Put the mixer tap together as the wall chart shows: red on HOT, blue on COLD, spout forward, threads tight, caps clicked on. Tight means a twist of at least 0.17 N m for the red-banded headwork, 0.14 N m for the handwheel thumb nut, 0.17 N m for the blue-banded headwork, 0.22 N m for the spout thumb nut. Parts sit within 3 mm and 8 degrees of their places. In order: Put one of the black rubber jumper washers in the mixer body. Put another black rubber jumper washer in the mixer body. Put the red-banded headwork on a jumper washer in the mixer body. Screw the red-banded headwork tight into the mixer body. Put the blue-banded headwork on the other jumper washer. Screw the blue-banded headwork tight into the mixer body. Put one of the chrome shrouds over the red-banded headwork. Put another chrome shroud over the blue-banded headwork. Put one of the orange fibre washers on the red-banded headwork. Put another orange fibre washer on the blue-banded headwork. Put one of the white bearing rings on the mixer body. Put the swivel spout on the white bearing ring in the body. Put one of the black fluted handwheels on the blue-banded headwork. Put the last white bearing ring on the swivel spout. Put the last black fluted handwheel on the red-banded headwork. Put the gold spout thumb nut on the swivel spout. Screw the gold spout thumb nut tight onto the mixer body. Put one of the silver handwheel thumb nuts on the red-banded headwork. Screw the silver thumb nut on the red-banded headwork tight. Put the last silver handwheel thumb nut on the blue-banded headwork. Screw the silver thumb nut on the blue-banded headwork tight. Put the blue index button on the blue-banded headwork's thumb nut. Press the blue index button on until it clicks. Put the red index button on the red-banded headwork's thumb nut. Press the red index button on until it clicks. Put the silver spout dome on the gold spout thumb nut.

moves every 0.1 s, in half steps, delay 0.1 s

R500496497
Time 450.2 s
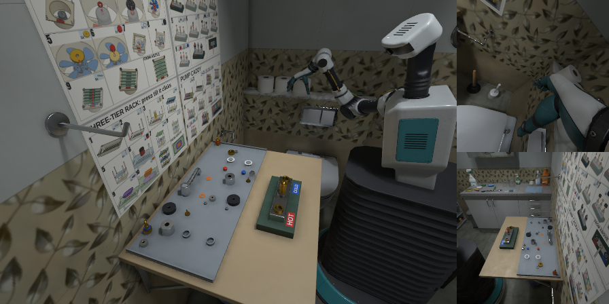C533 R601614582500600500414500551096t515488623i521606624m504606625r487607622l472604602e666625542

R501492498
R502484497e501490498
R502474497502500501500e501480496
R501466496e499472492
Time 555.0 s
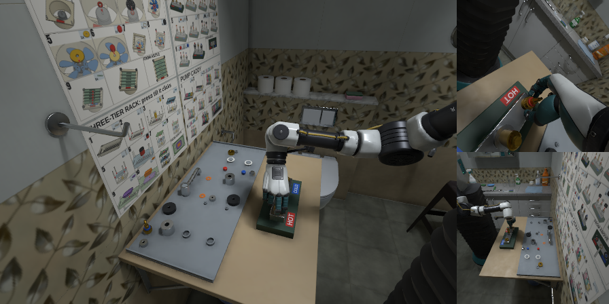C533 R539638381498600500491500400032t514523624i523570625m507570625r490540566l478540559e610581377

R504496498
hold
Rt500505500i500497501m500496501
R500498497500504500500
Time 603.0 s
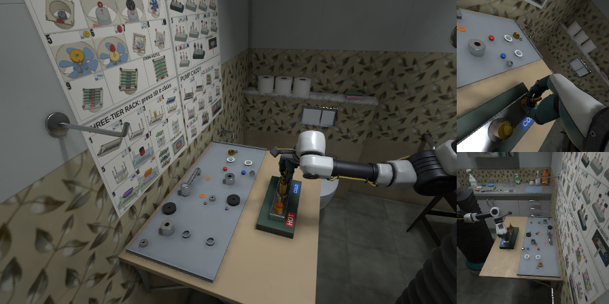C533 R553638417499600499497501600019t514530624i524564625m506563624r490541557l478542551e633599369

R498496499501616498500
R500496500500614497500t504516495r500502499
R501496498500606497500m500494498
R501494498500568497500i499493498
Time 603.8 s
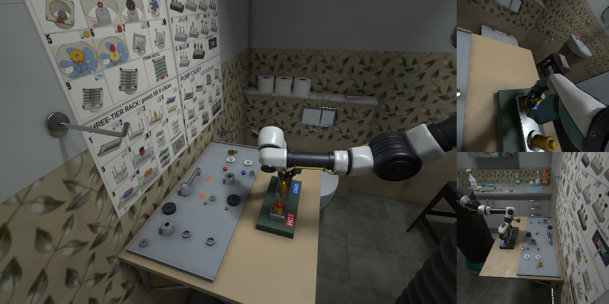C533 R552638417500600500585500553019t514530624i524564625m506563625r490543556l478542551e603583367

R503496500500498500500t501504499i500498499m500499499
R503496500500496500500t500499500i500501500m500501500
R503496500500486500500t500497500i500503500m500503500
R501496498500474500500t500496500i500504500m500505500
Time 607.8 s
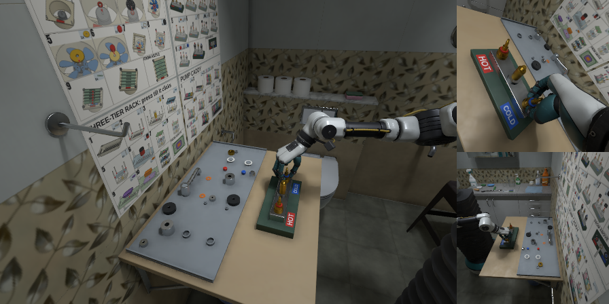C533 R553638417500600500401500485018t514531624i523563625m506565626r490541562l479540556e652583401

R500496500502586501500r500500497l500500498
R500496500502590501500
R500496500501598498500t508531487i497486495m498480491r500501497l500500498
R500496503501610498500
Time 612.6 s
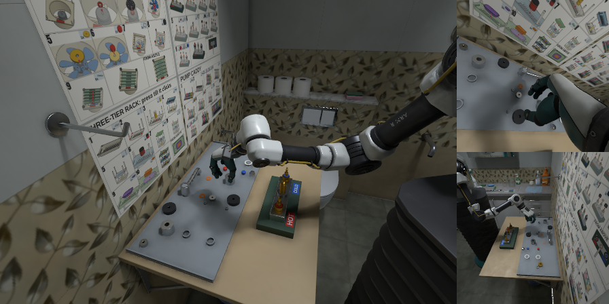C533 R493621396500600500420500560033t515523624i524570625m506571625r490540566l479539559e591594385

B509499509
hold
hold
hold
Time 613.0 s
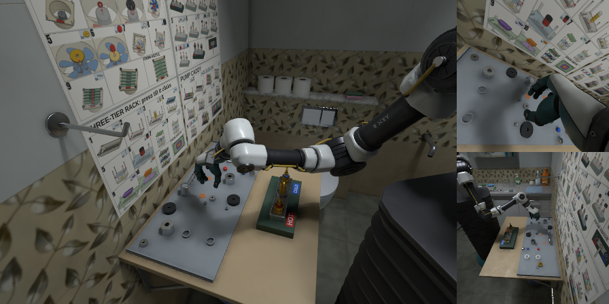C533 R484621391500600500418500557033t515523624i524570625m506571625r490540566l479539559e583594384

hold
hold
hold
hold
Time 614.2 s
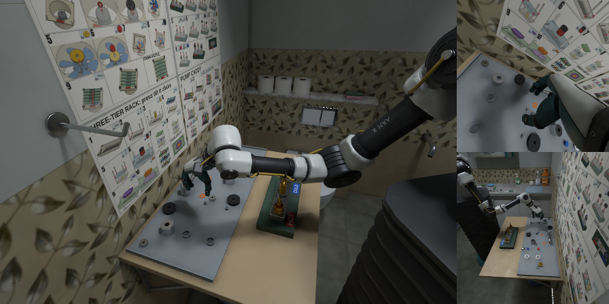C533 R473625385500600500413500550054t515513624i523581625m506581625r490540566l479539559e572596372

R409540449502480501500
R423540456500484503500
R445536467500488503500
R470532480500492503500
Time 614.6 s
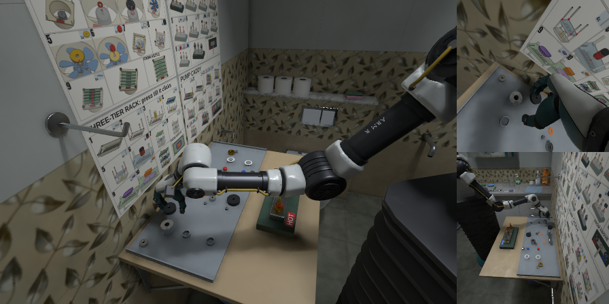C533 R453634375500600500407500537054t515512624i523581625m506582625r490540566l479539559e556590358

R489526492
R500522497
R503516500
R503510500500500500500
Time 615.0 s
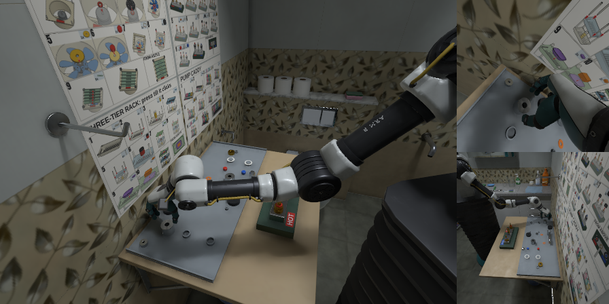C533 R449641372500600500406500534054t515512624i523581625m506582625r490540566l479539559e552588355

R503506500
hold
hold
hold
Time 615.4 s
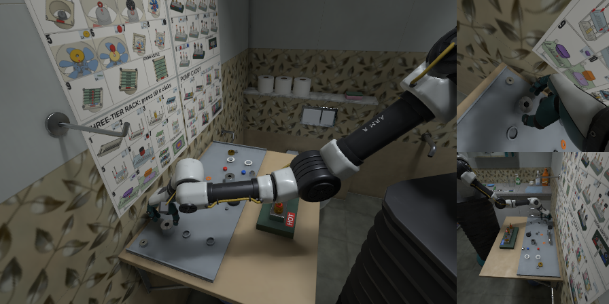C533 R449643372500600500406500534054t515512624i523581625m506582625r490540566l479539559e551587355

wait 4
R504504498
R504512498
R502522497
R501522498
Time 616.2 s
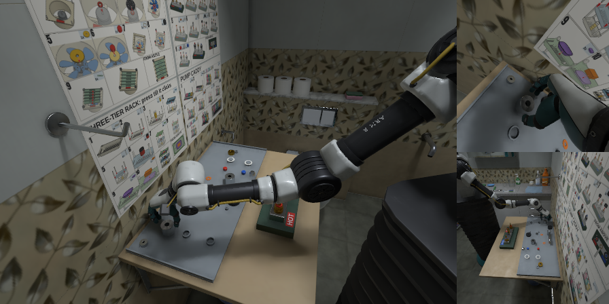C533 R449645372500600500406500534054t515512624i523581625m506582625r490540566l479539559e551588355

R503518500
R503512500
hold
hold
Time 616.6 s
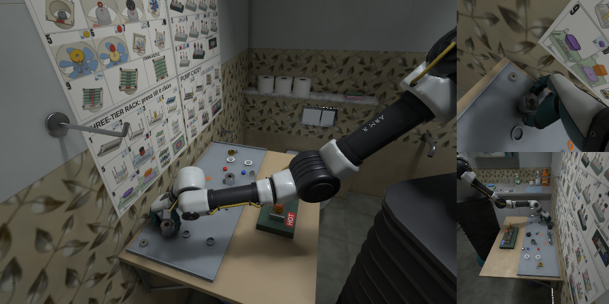C533 R449650372500600500406500534054t515512624i523581625m506582625r490540566l479539559e551587354

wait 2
Rt500506500i500495500m500495500
hold
R501496498i500495500m500495500
Rt500504500i500495500m500495500
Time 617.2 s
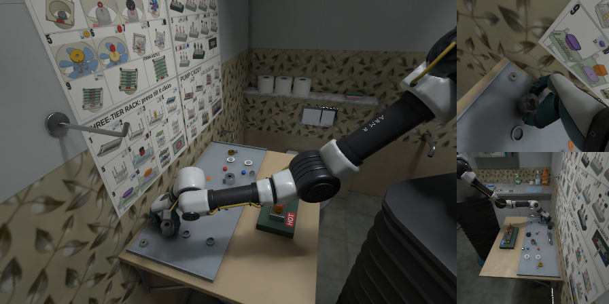C533 R449649372500600500406500534047t515516624i523578625m506578625r490540566l479539559e551587354

Rt500504500i500495500m500495500
Rt500504500i500495500m500495500
Rt500504500i500495500m500495500
Rt500499500i500499500m500495500
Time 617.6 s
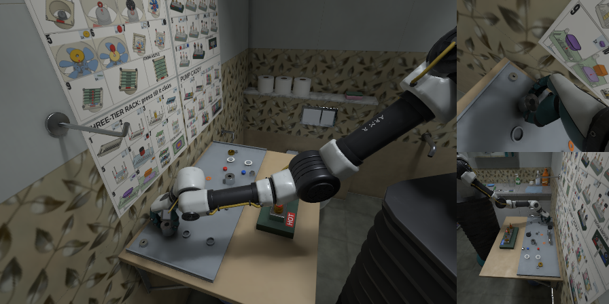C533 R449649372500600500406500534038t515520625i524572625m506572625r490540566l479539559e550587354

Rt500504499i500498499m500498499
Rt501512498i500496499m500496498r500500497l500500498
Rt502519496i499493499m500495498
Ri499492499m500493498r500500497l501500497
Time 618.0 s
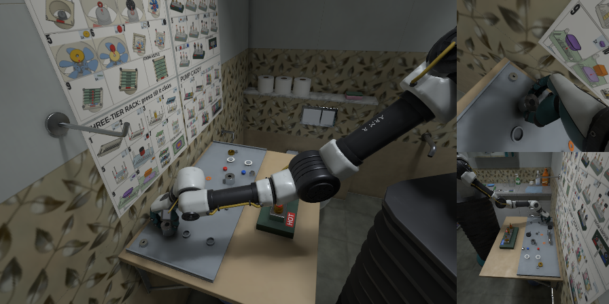C533 R449649372500600500406500534035t515521624i524571625m506571625r490540565l479539558e550587354

Rt501518496i499491498m500491497r500500497
R503488500t501517496i499490498r500500497l501501498
R503478500l500500498
R501464498r500500497l500500498
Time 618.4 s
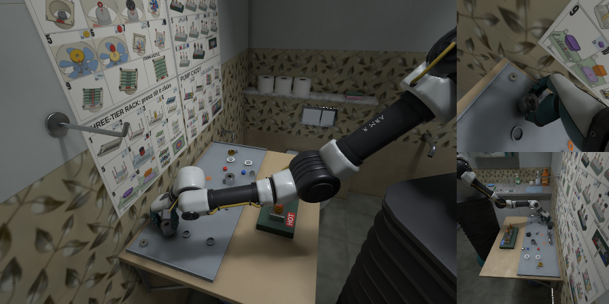C533 R449648372500600500406500534034t515522624i524571625m506571625r490540562l479540556e551587354

R504456498
R504458498r500501497l500501498
R503466500
R501480498
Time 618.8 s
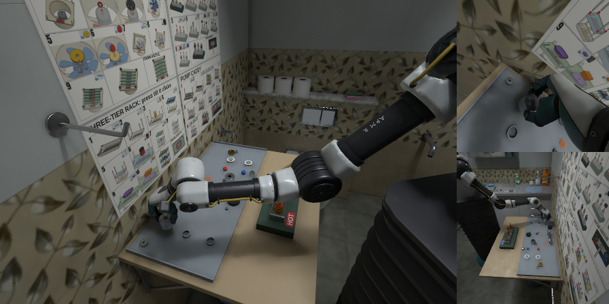C533 R449641372500600500406500534034t515522624i524570625m506571625r490540559l479540553e552588355

Rr500501498l500501498
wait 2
Rr500501499
hold
B496498500
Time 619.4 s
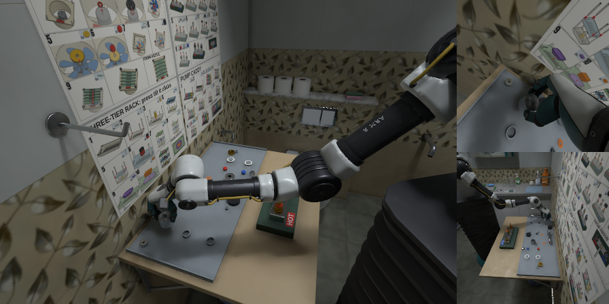C533 R449640372500600500406500534034t515522624i524570625m506571625r490541556l478542551e552588355

B488494500
B478489500
B470485500
B464482500
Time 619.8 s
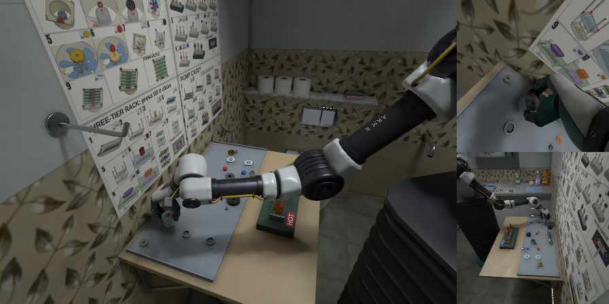C533 R451640374500600500406500534034t515522624i524570625m506571625r490542556l478542551e557588359

B459480499
B456478499
B454477500
B453476500
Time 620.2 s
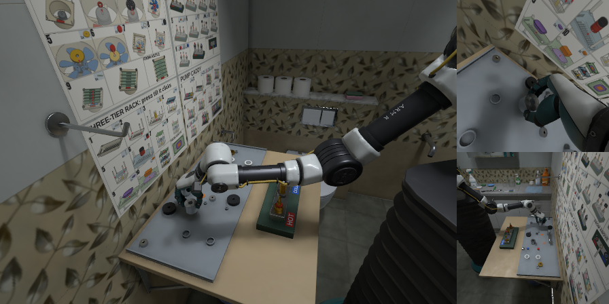C533 R467640386500600500406500534034t515522624i524570625m506571625r490542556l478542551e572588370

R503494500 B456477499
B459479499
B464482500
B471486500
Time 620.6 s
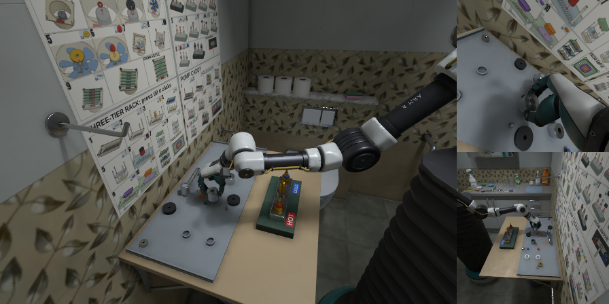C533 R487639401500600500406500534034t515522624i524570625m506571625r490542556l478542551e589588383

B480490500
B488494500
hold
hold
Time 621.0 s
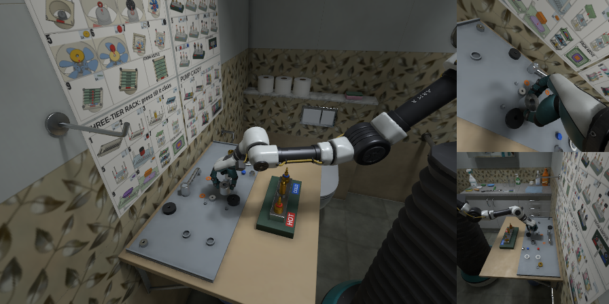C533 R496639407500600500406500534034t515522624i524570625m506571625r490542556l478542551e598588389

hold
hold
hold
R504494501
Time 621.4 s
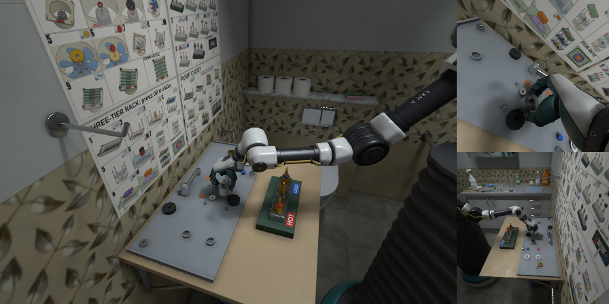C533 R495640406500600500406500534034t515522624i524570625m506571625r490542556l478542551e598588390

hold
hold
hold
R504486498
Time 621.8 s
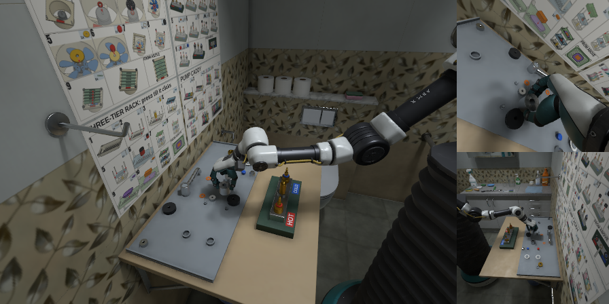C533 R495639407500600500406500534034t515522624i524570625m506571625r490542556l478542551e598588390

R508476496500498500500
R516462492500494500500
R525452486500488500500
R538442478500482500500
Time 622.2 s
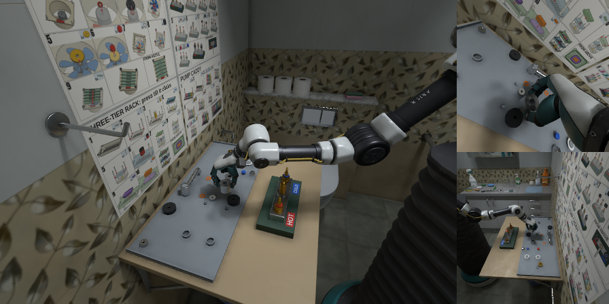C533 R496635406500600500405500532034t515522624i524570625m506571625r490542556l478542551e599589390

R548434471500476500500t503517496m500492498r499501500
R564428463500468500500
R577426455500462500500
R588428447500456497500
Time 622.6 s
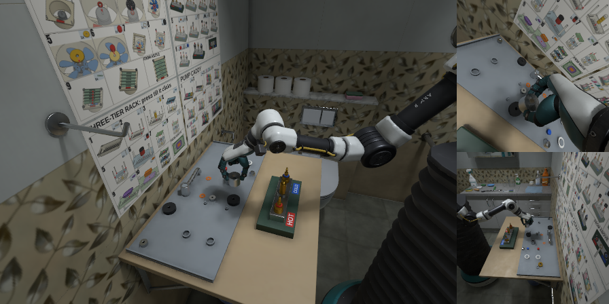C533 R506622400499600500401499515034t516522624i524570625m506571625r490543556l478542551e608594394

R593434444500452497500
R598450440498450499500
R601474440498448499500
R586520449500456497500
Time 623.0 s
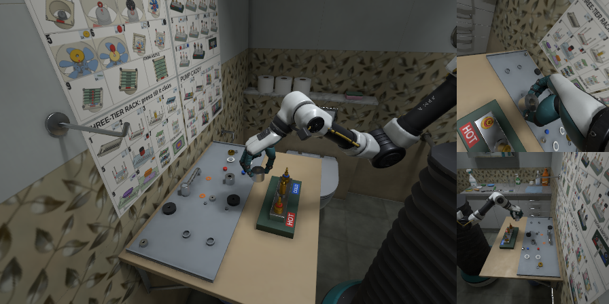C533 R525609389499600500402499482034t516522624i524571626m506571625r489543556l478542551e619598399

R564562460500466497500
R536582474498480499500t500517496
R513580489
R501564498
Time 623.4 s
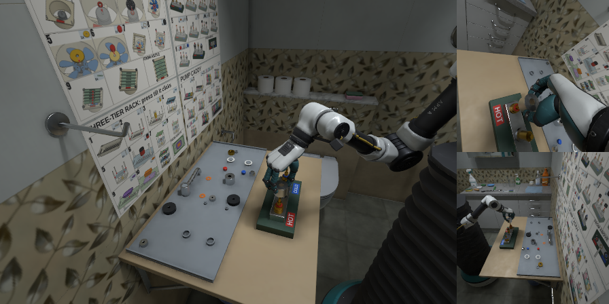C533 R539620380500600500409500458034t516522624i524571626m506571625r489543556l478542551e633602399

R500544500
R501528498
R501520498
R501512498
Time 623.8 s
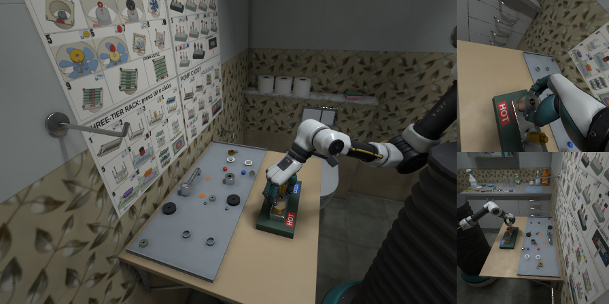C533 R539631381500600500410500457034t515522624i524570626m506571625r489543556l478542551e637603397

R500506497
R500502497
R501500498
hold
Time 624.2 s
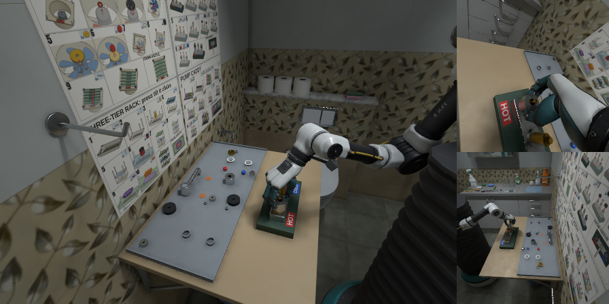C533 R539633380500600500410500457034t515522624i524570626m506571625r489543556l478542551e637603397

hold
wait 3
R500498497
hold
hold
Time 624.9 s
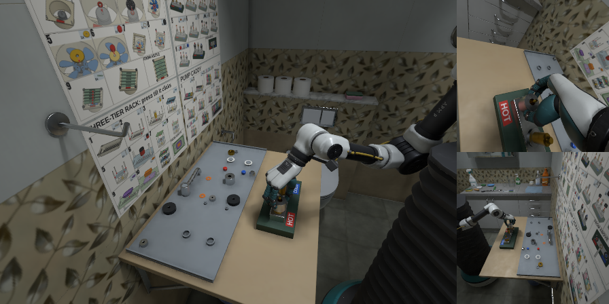C533 R539634380500600500410500457034t515522624i524570626m506571625r489543556l478542551e637603397

hold
R498496499
hold
R500500500
R501504498
R501506498
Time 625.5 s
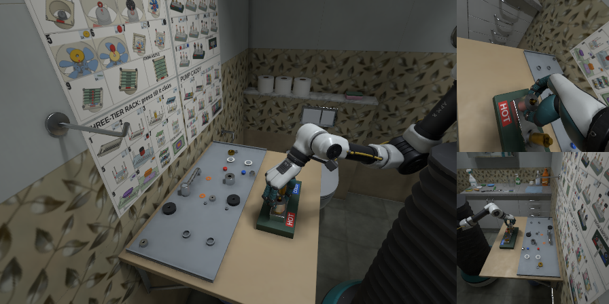C533 R539634381500600500410500457034t515522624i524570626m506571625r489543556l478542551e637603397

R501504498
R501502498
R501502498
R501506498
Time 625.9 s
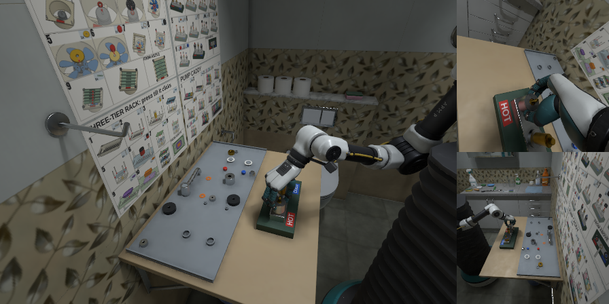C533 R539635381500600500410500457034t515522624i524570626m506571625r489543556l478542551e638604397

R501506498
R501504498
hold
hold
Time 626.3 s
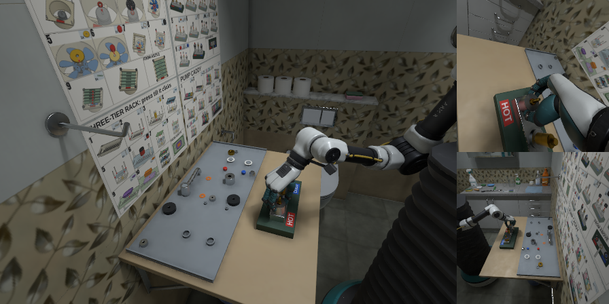C533 R539637381500600500410500457034t515522624i524570625m506571625r489543556l478542551e638604397

Rt501513497i499493498m500494498
Rt500504499i500497499m500498499
Rt500499500i500501500m500501500
Rt500497500i500504500m500503500
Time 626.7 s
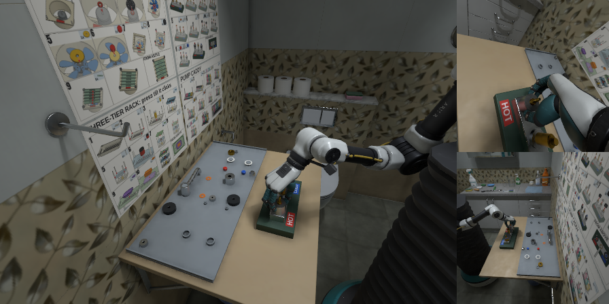C533 R539637381500600500410500457035t515521624i524570625m506571625r489543556l478542551e638604397

Rt500496500i500506500m500505500
Rt500490500i500511500m500511500r500499502l500499504
Rt500493500i500508500m500508500r500498506l500499503
Rr500499504l501498506
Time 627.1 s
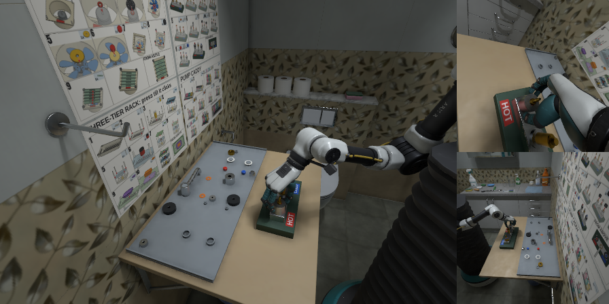C533 R539637381500600500410500457050t515514624i524579625m506579625r490542557l478541553e638604397

Rl501499503
Rr500500502l500500503
R500494497l500500502
R500484497r500500502
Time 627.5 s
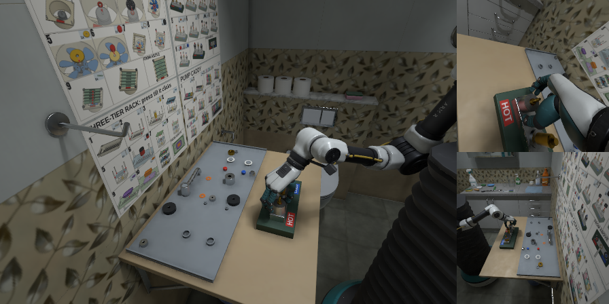C533 R539637381500600500410500457055t515512624i524582625m506582625r490541562l478540557e638604397

R498470499t500501500r500500502
R494448508500502500500r500500502l501500501
R482434521500504500500r500500502l501500501
R458446551501508498500
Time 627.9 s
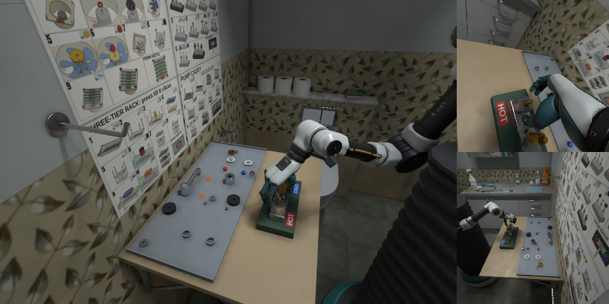C533 R538629382499600500409499458055t515512624i524582625m506582625r490541564l478539559e636603398

R437466580501512498500
R425488596500514500500r500499501
R424504595499514502500
R424516595502514501500
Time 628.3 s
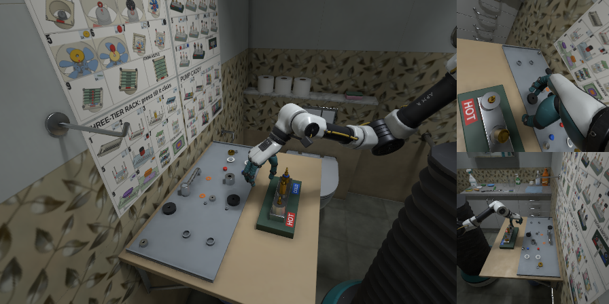C533 R524624399500600500406500466055t515512624i524582625m506582625r490541565l479539559e625596412

R425522594502516501500
R428530593502516501500
R430536590500514503500
R440538575500512503500
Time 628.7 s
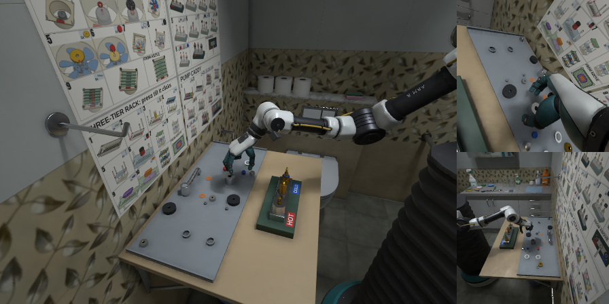C533 R508630420501600500403501477055t515512624i524582625m506582625r490540566l479539559e612588416

R455538559502508501500
R473534534502506501500
R488530513
R500524500
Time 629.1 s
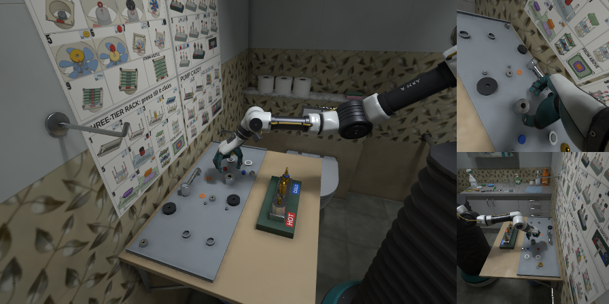C533 R499638431501600499402500483055t515512624i524582625m506582625r490540566l479539559e599581414

R502518497
R502512497
R502506497
hold
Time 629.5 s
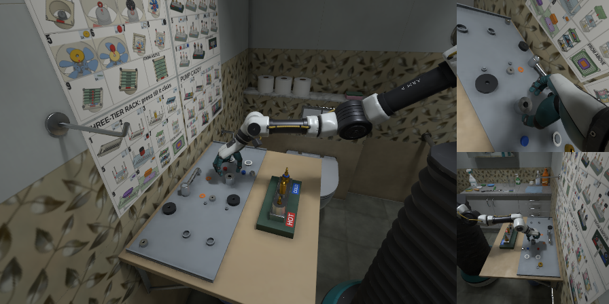C533 R499642432500600500402500483055t515512624i524582625m506582625r490540566l479539559e597580412

R504498498
hold
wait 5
R504494498
hold
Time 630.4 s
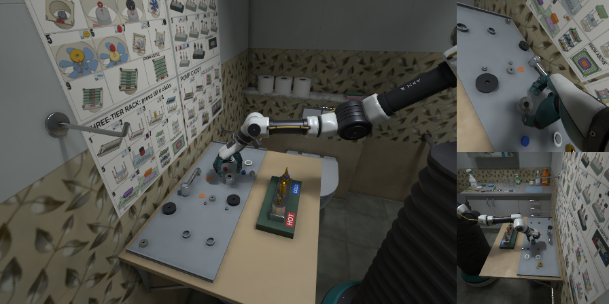C533 R499643431500600500402500483055t515512624i524582625m506582625r490540566l479539559e597580412

hold
hold
R503504500
R504512498
R502520497
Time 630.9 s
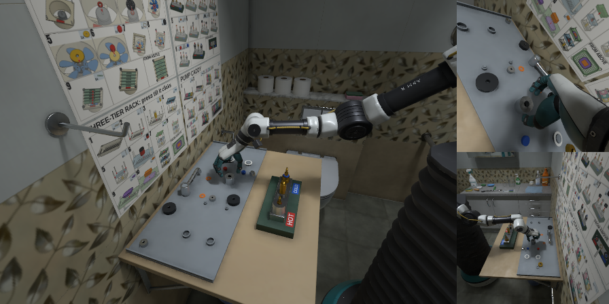C533 R499644432500600500402500483055t515512624i524582625m506582625r490540566l479539559e597580412

R501524498
R503520500
R504510498
R504502498
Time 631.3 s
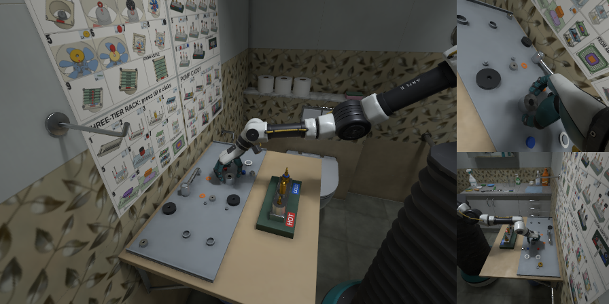C533 R499649432500600500402500483055t515512624i524582625m506582625r490540566l479539559e595579410

hold
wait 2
Rt500505500i500495500m500495500
hold
Rt500505500i500495500m500495500
